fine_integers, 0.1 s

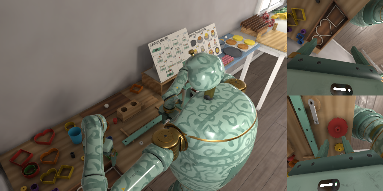R 297 -62 951, 0 -2 -100, -99 -15 0, 42. L 256 416 1117, -1 1 -100, -86 -50 0, 110. Base. Camera -276 655 1943, 56 -51 -65, -67 -74 0
29686,-6245,95086,23713,-20363,264,4165,25605,41559,111742,-27183,15648,148,11000,0,0,0

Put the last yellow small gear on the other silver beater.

28740,-1826,92351,23869,-20316,131,4165,25610,41570,111752,-27193,15653,127,11000,0,-26,0
